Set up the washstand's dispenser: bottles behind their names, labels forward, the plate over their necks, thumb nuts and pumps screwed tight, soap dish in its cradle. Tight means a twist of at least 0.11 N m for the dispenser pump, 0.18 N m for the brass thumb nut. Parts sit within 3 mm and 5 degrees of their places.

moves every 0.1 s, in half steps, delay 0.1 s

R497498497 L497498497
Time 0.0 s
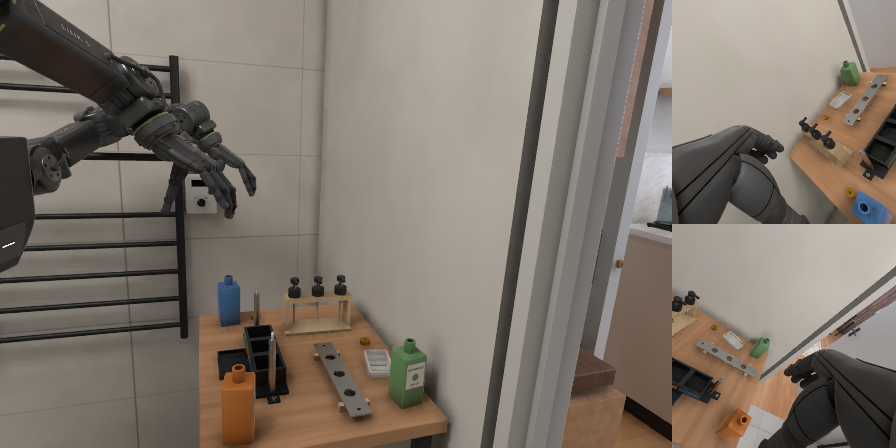C513 R447535415500600500600500506081t513490603i518589604m503590605r489590602l476588586e397472344 L436544515500600500400500494081t513510603i518411604m503410605r489410602l476412586e342509540

R497492497 L497492499
R497478497e501482502 L497478499e502480499
R499460498e501464502 L497460499e502462499
R497446499e501450502 L497444497e502446499
R497440499e503446501 L497438497e502442499
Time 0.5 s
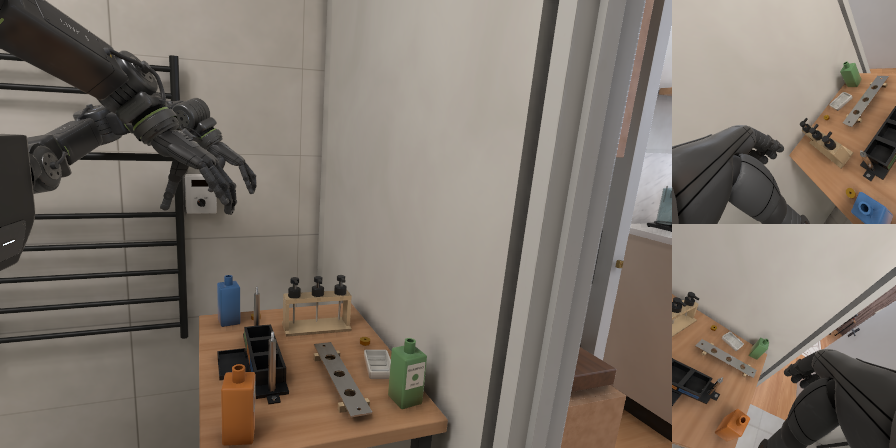C513 R447533415500600500600500506081t513490603i518589604m503590605r489590602l476588586e397470344 L436542515500600500400500494081t513510603i518411604m503410605r489410602l476412586e342507540

R497446497e503446501 L497444497e502444499
R497462497e504458501 L497462497e501458502
Re503474503
hold
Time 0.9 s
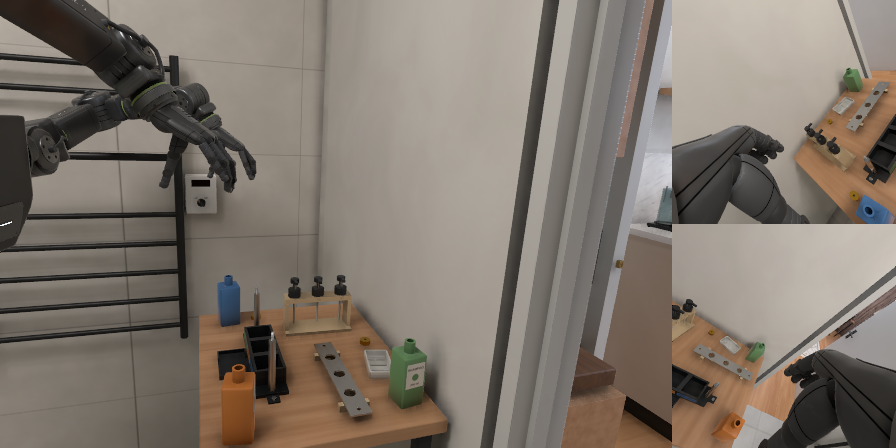C513 R447524415500600500600500506081t513490603i518589604m503590605r489590602l476588586e397461344 L436533515500600500400500494081t513510603i518411604m503410605r489410602l476412586e342498540

L497496499
hold
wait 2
Lr500503501
Li501500500m501500500r500520500l501510505
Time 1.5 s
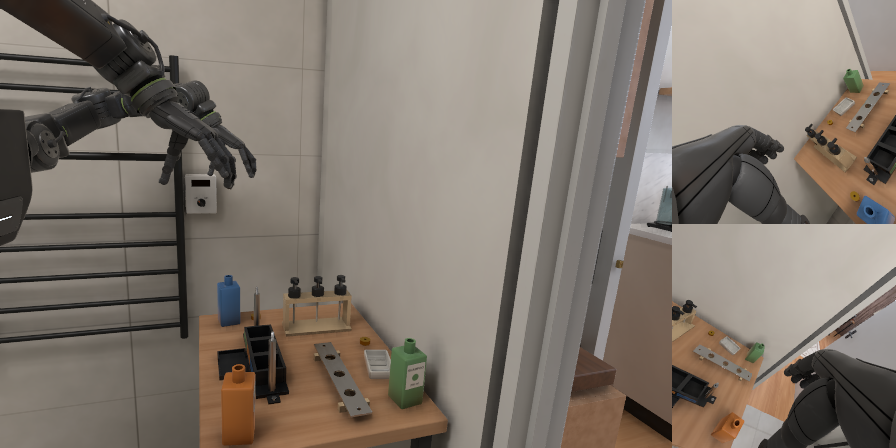C513 R447524415500600500600500506081t513490603i518589604m503590605r489590602l476588586e397460344 L436532515500600500400500494081t513510603i518411604m503410605r489410602l476412586e342497540

Li502500500r501549484l504536503
Lm502500500r502550462l506553484
Lr502531458l504541461
Ll502516464
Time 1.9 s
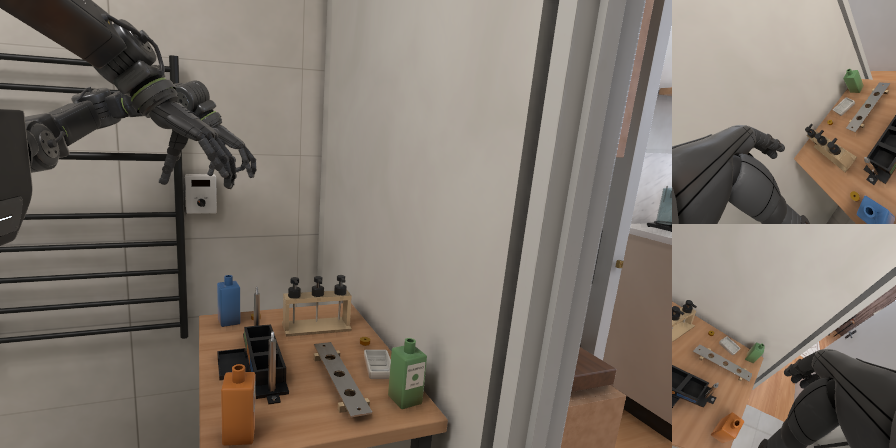C513 R447524415500600500600500506081t513490603i518589604m503590605r489590602l476588586e397460344 L436532515500600500400500494081t513510603i519411604m505411605r490459585l480451588e342497540

Ll500500481
Ll501500496
Lr500499496l500500497
Rr500497501 Lr500499497l500500498
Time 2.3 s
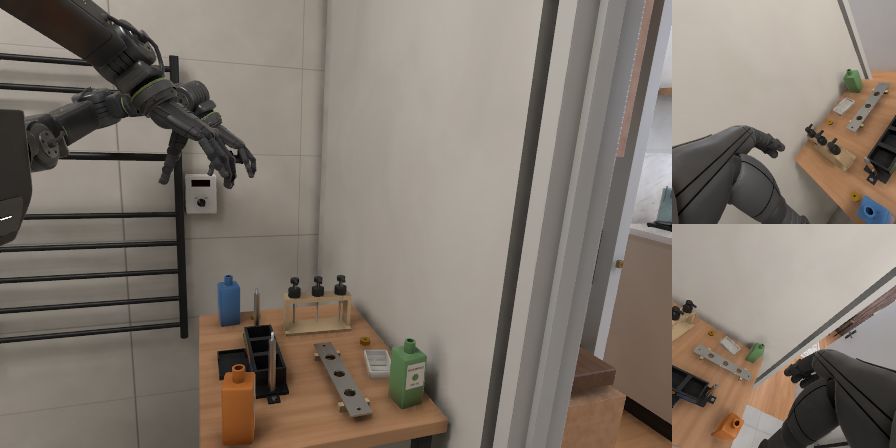C513 R447524415500600500600500506081t513490603i518589604m503590605r489590602l476588586e397460344 L436532515500600500400500494081t513511603i520411604m505411605r492467559l482467552e342497540

Ri501500500m501500500r500480500l501490505
Ri502500500r501451484l504464503
Rm502500500r502450462l506447484
Rr502470459l504459462
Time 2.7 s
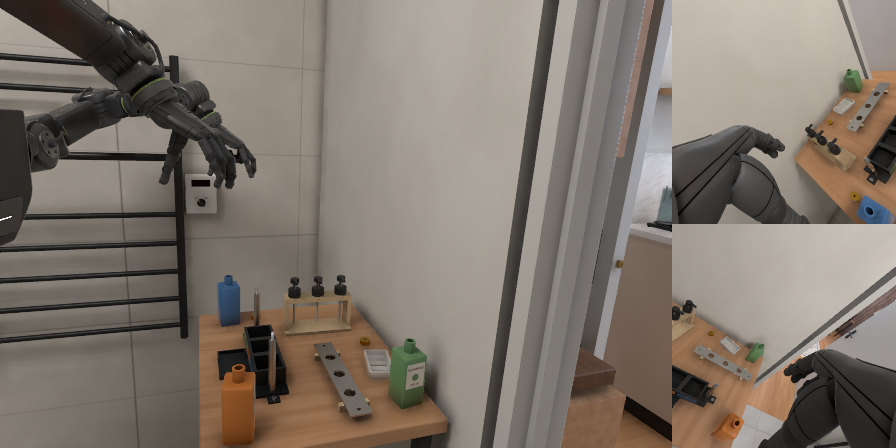C513 R447524415500600500600500506081t513490603i519589604m504590605r490563601l478573592e397460344 L436532515500600500400500494081t513511603i520411604m505411605r492467556l482467550e342497540

Rr501492474l502483464
Rl500500480
Rl501500496
Rr500500496l500500497
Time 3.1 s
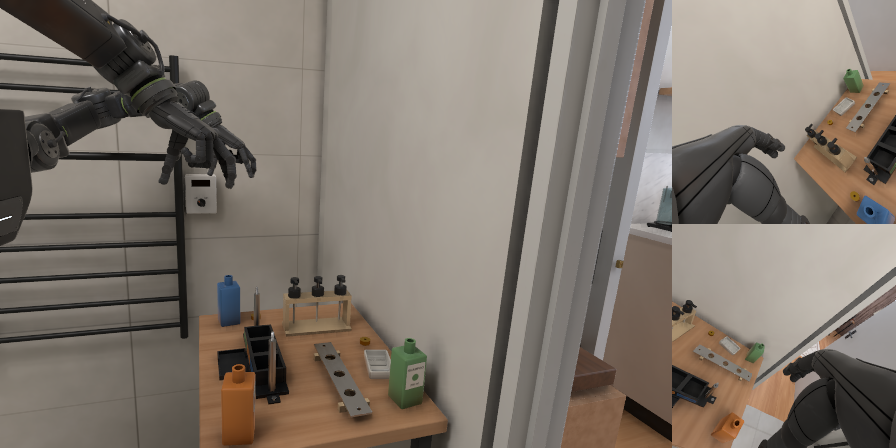C513 R447524415500600500600500506081t513489603i520589604m505590605r491533560l482532553e397460344 L436532515500600500400500494081t513511603i520411604m505411605r492467556l482467550e342497540

Rr500501497l500500498 L498500501
Rr500501497l500500499 L497508505496500499500
Rl500501500 L499518509489502499500
Rr500500499 L500530513483502499500
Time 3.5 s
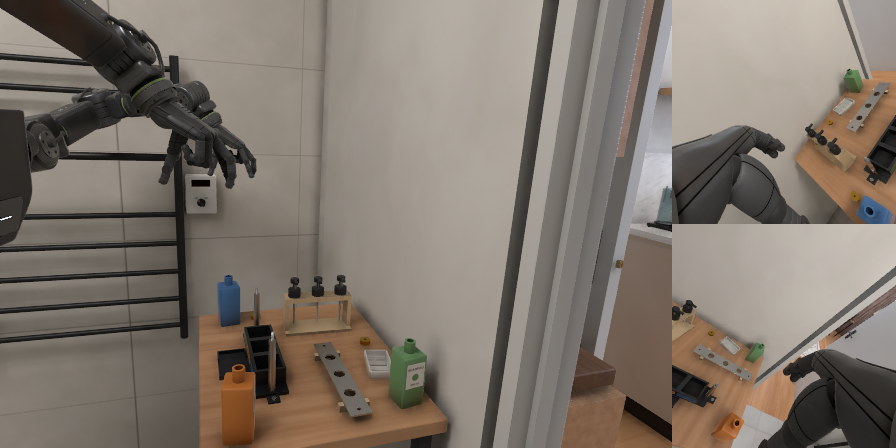C513 R447524415500600500600500506081t513489603i520589604m505590605r491534556l482532550e397460344 L436533516500600500400500494081t513511603i520411604m505411605r492467556l482467550e342498540

L506544513479506499500
L513556506474510498500e508570512
L522568491472514497500e517582513
L534576470470522497500
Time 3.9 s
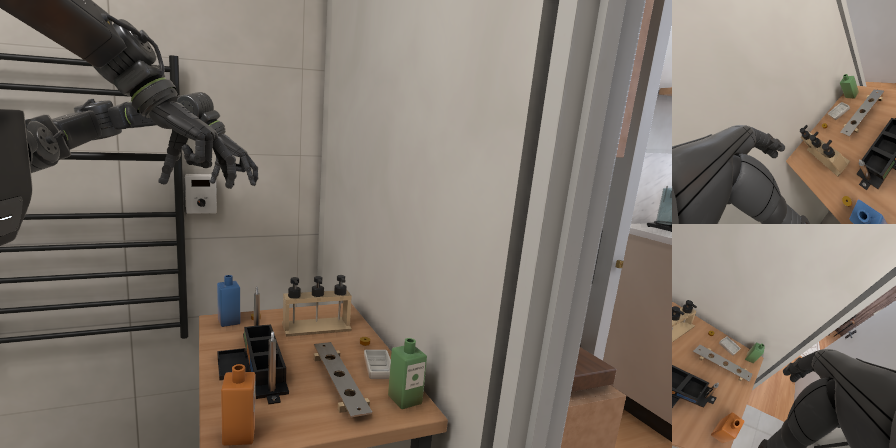C513 R446524415500600500600500506081t513489603i520589604m505590605r491534556l482533550e397460344 L437539518500599489400500497081t513511603i520411604m506411605r492467556l482467550e342506542

Re501500504 L549580444471530495500e558594502
L561580417473538496500e577590498
L572574391477544493500e597578488
L576566377485550492500e615554479
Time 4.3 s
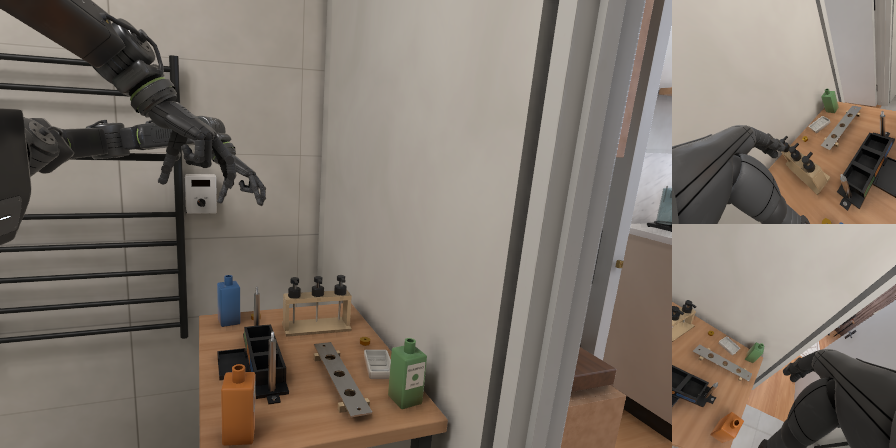C513 R446524414500600500600500506081t513489603i520589604m505590605r491534556l482533550e397460344 L444551510499596473401502510081t513511603i520411604m506411605r492467556l482467550e349520543

L576552360495554491500e625532470
L571538351505556490500e633508461
L566524354515556487500e627480457
L559516371523552486500e617460454
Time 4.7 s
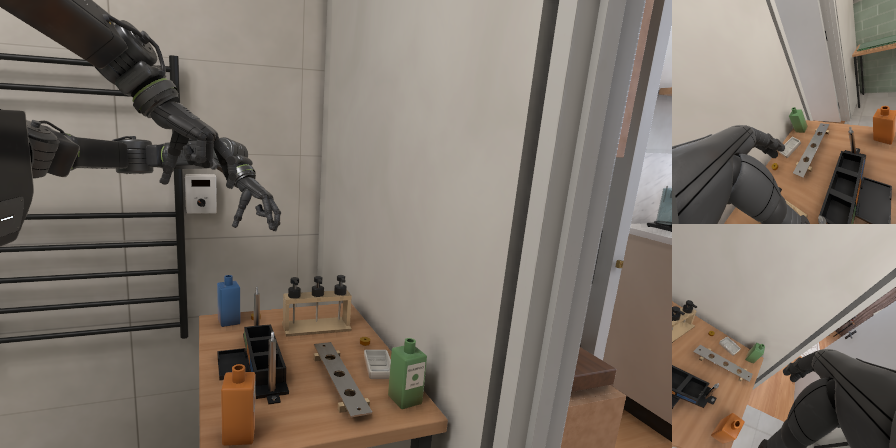C513 R447524416500600500600500506081t513489603i520589604m505590605r491534556l482533550e397460344 L456560491494595468407507536081t513511603i520411604m506411605r492467556l482467550e367527539

L550508395529548484500e606444451
Re503500503 L544502423531542486500e589436450
L537496444531534486500e573432453
L532494462532528488500e556438459
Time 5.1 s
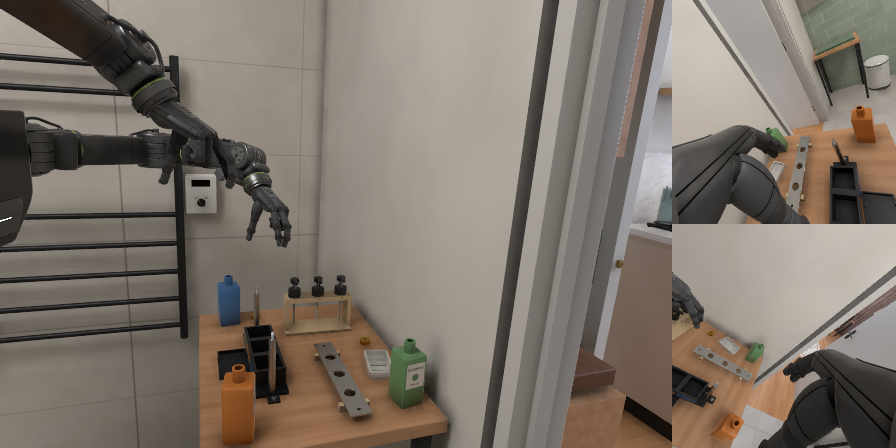C513 R447523415500600500600500506081t513489603i520589604m505590605r491534556l482533550e397460344 L465563474494598482421507561081t513511603i520411604m506411605r492467556l482467550e384520532

L524492476528520489500e541446466
L517492486520514491500e529458474
L510494492513508494500
hold
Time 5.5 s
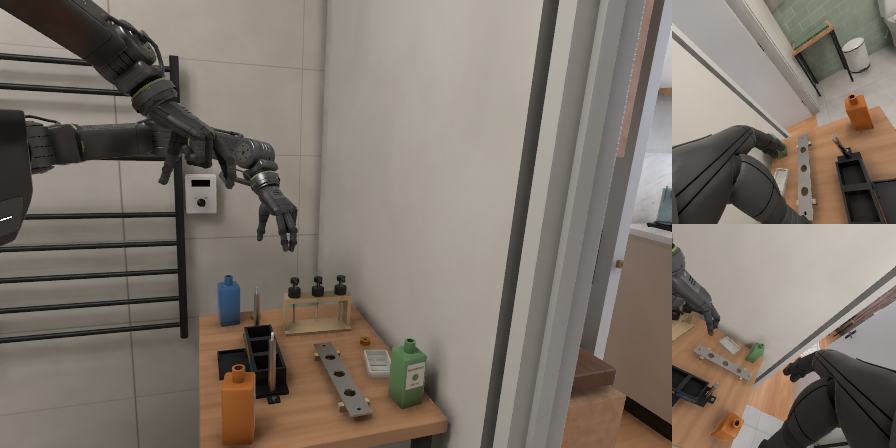C513 R447524415500600500600500506081t513489603i520589604m505590605r491534556l482533550e397460344 L469562470499600497430501571081t513511603i520411604m506411605r492467556l482467550e391512527

hold
hold
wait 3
L497496497
L494496496
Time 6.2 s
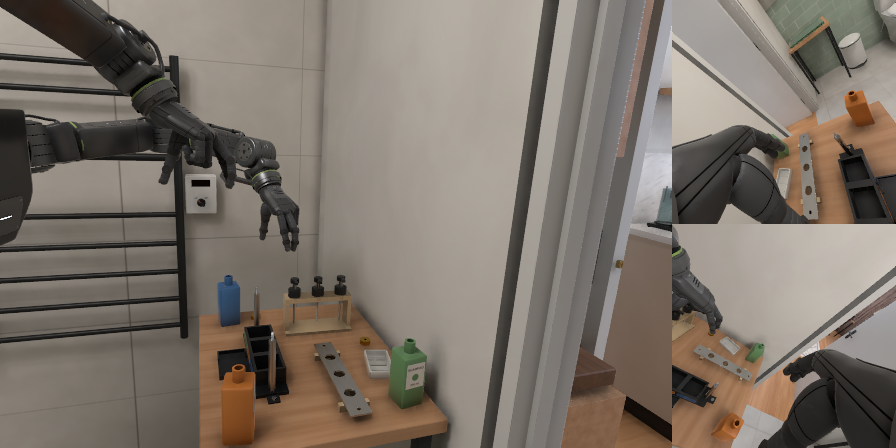C513 R447524415500600500600500506081t513489603i520589604m505590605r491534556l482533550e397459344 L470562469500600500431500573081t513511603i520411604m506411605r492467556l482467550e392510526

hold
hold
hold
hold
B502500503
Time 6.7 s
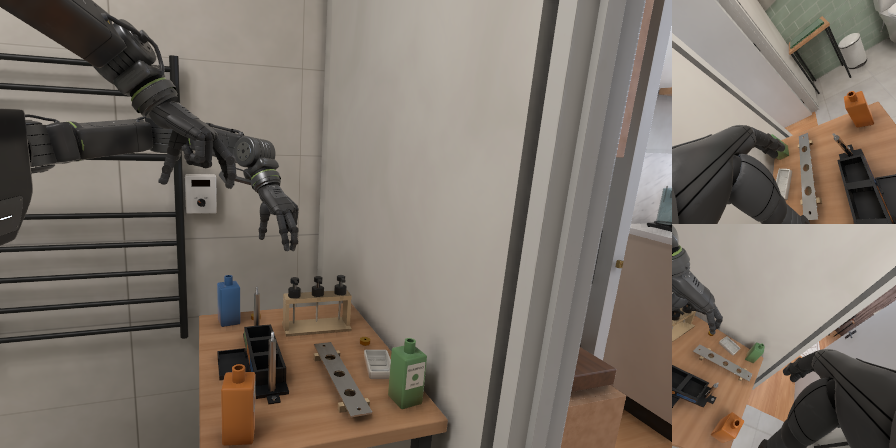C513 R447524415500600500600500506081t513489603i520589604m505590605r491534556l482533550e397459344 L470562469500600500431500572081t513511603i520411604m506411605r492467556l482467550e392510526

B510498513
B521496529
R506502498 B532495545
B541494557
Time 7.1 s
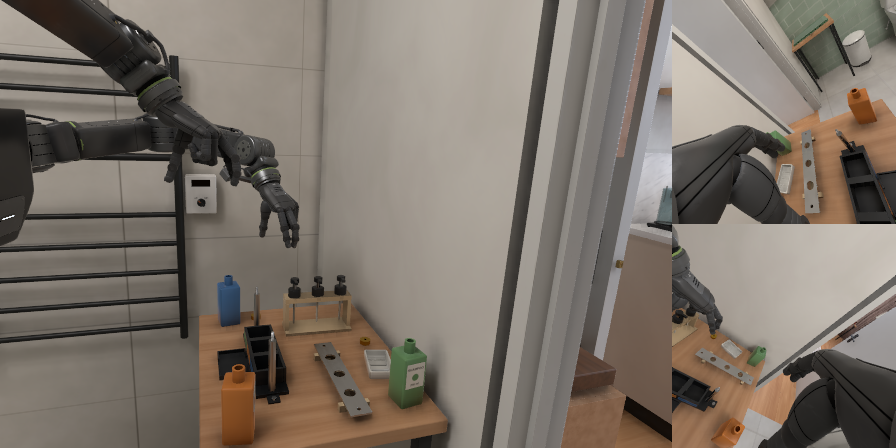C513 R449523419500600500600500510081t513489603i520589604m505590605r491534556l482533550e404460347 L470561474501600500428501570081t513511603i520411604m506411605r492467556l482467550e392510528

B547493565
B550493569
B550494569
B546494564
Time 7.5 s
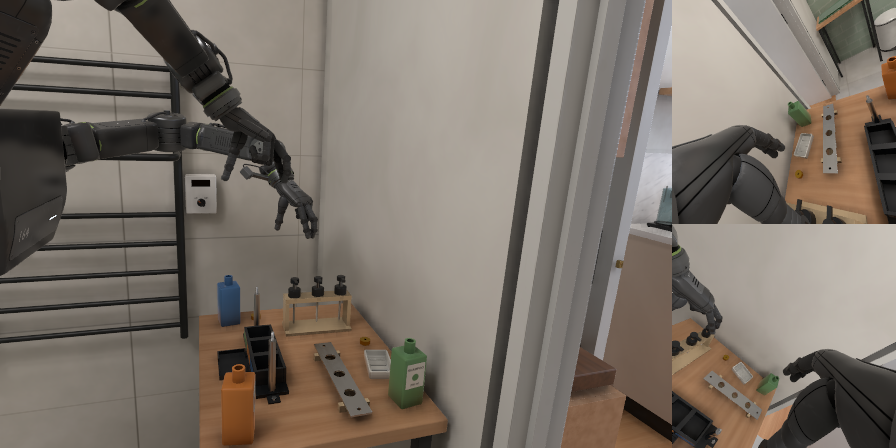C513 R467524440500600500596501528081t513489603i520589604m505590605r491534556l482533550e434460360 L478562498500600500417500555081t513511603i520411604m506411605r492467556l482467550e389510536

B539495555
B530496542
B519497526
B507498510
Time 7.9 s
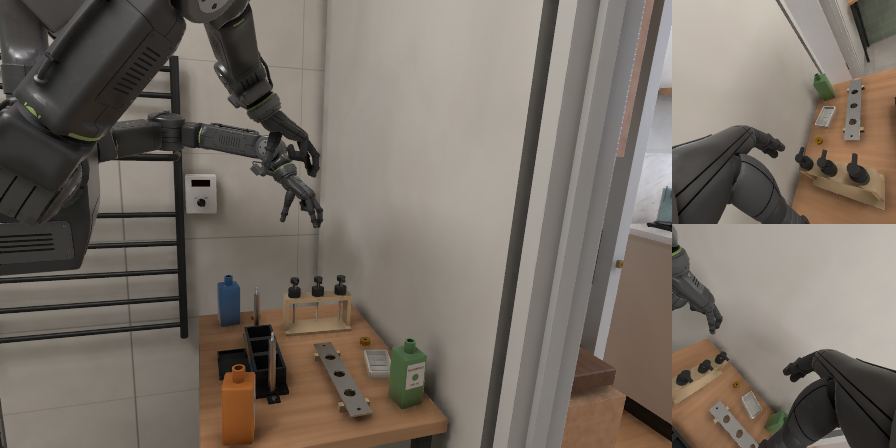C513 R478524462500600500590500543081t513489603i520589604m505590605r491534556l482533550e458459377 L479562521500600500409500541081t513511603i520411604m506411605r492467556l482467550e384510544

hold
hold
hold
hold
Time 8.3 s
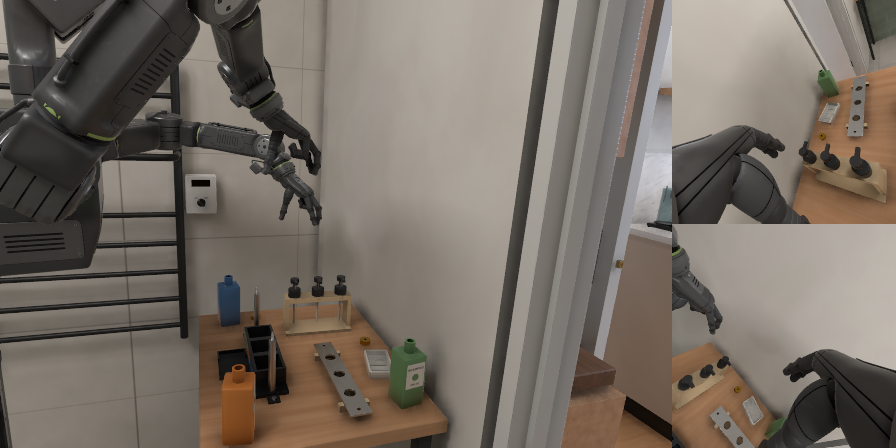C513 R477523463500600500589500545081t513489603i520589604m505590605r491534556l482533550e460459379 L477561522500600500408500540081t513511603i520411604m506411605r492467556l482467550e384510544

hold
hold
hold
hold
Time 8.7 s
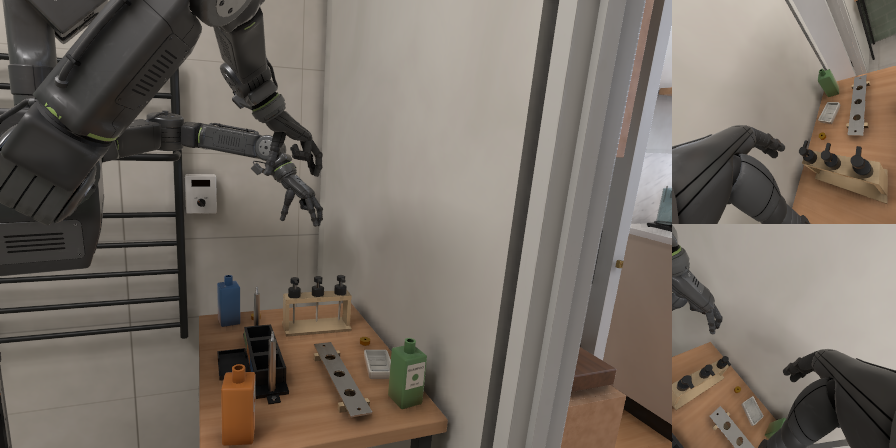C513 R479524464500600500589500545081t513489603i520589604m505590605r491534556l482533550e460460379 L479562523500600500408500539081t513511603i520411604m506411605r492467556l482467550e384510544

hold
L499498498
hold
hold
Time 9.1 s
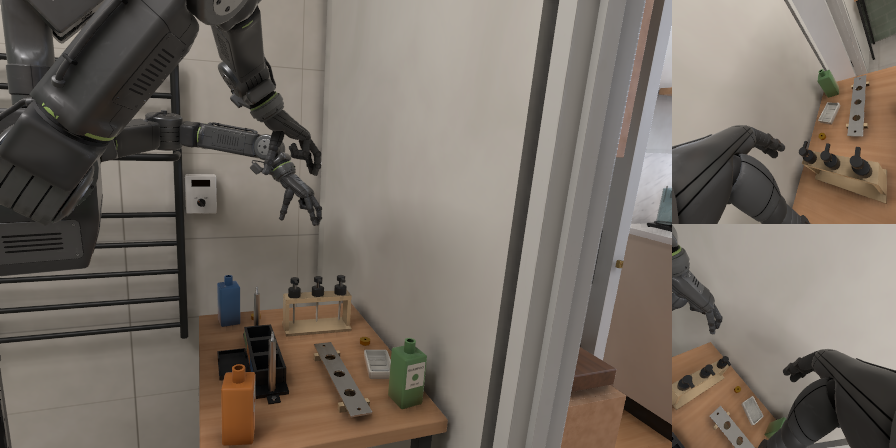C513 R478523464500600500589500545081t513489603i520589604m505590605r491534556l482533550e460460379 L478562522500600500408500539081t513511603i520411604m506411605r492467556l482467550e384510544

hold
R494508481500480500500t500503501i500494501m500497500 L480502492499508503500t500497501i500506501m500503500
R491518465500458500500t500509501i500492501m500491500 L460508486498518507500t500491501i500508501m500509500
R487532445500430500500t500510501m500490500 L429520477496534514500t500490501i500507501m500510500
